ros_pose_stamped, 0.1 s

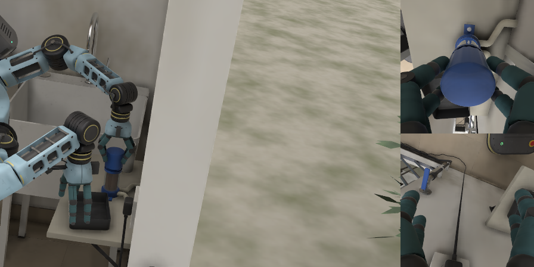R 242 -403 1046, 0 0 -100, 0 100 0, 112, tips 19 -66 131, 19 66 131, -19 66 131, -19 -66 131. L 461 -45 990, -1 0 -100, 95 -32 0, 43, tips 19 30 130, 19 -29 131, -19 -28 131, -19 29 131. Base. Camera -143 -1748 1913, 43 81 -40, 90 -39 17
right_pose: {position: {x: 0.2422, y: -0.4031, z: 1.0458}, orientation: {x: 0.000, y: -1.000, z: -0.001, w: 0.000}}
right_gripper: {position: 0.1117}
right_thumb: {thumb_x: 0.0186, thumb_y: -0.0659, thumb_z: 0.1311}
right_index: {index_x: 0.0186, index_y: 0.0657, index_z: 0.1312}
right_middle: {middle_x: -0.0186, middle_y: 0.0657, middle_z: 0.1312}
right_ring: {ring_x: -0.0186, ring_y: -0.0657, ring_z: 0.1312}
left_pose: {position: {x: 0.4609, y: -0.0451, z: 0.9898}, orientation: {x: -0.814, y: -0.581, z: 0.002, w: 0.001}}
left_gripper: {position: 0.0428}
left_thumb: {thumb_x: 0.0193, thumb_y: 0.0301, thumb_z: 0.1304}
left_index: {index_x: 0.0186, index_y: -0.0288, index_z: 0.1312}
left_middle: {middle_x: -0.0186, middle_y: -0.0276, middle_z: 0.1308}
left_ring: {ring_x: -0.0186, ring_y: 0.0291, ring_z: 0.1307}
base: {forward: 0.0000, left: 0.0000, turn_left: 0.000}

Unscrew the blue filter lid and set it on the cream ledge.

right_pose: {position: {x: 0.2425, y: -0.4027, z: 1.0459}, orientation: {x: 0.000, y: -1.000, z: -0.001, w: 0.001}}
right_thumb: {thumb_x: 0.0186, thumb_y: -0.0658, thumb_z: 0.1312}
left_pose: {position: {x: 0.4625, y: -0.0443, z: 0.9901}, orientation: {x: -0.608, y: -0.794, z: 0.002, w: 0.001}}
left_gripper: {position: 0.0277}
left_thumb: {thumb_x: 0.0189, thumb_y: 0.0172, thumb_z: 0.1274}
left_index: {index_x: 0.0186, index_y: -0.0040, index_z: 0.1236}
left_middle: {middle_x: -0.0186, middle_y: -0.0043, middle_z: 0.1231}
left_ring: {ring_x: -0.0186, ring_y: 0.0059, ring_z: 0.1241}
base: {forward: 0.0001, left: 0.0000, turn_left: 0.000}
